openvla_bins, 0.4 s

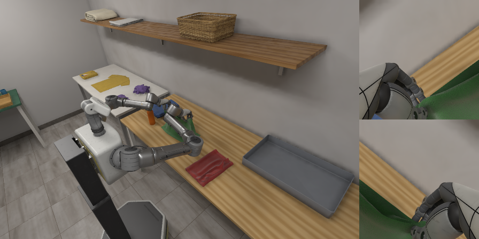R 60 9 1609, 19 73 66, 67 -59 45, 5, tips 18 45 131, 24 66 135, 6 67 135, -11 62 132. L -97 -77 1754, 21 73 65, -74 55 -39, 6, tips 17 -43 132, 25 -66 135, 7 -66 136, -11 -60 132. Base. Camera 1131, -9 -81 -58

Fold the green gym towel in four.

139 98 98 134 133 123 0 128 128 128 128 128 128 128 128 128 128 128 128 141 97 99 134 132 122 0 128 128 128 128 128 128 128 128 128 128 128 128 128 128 128
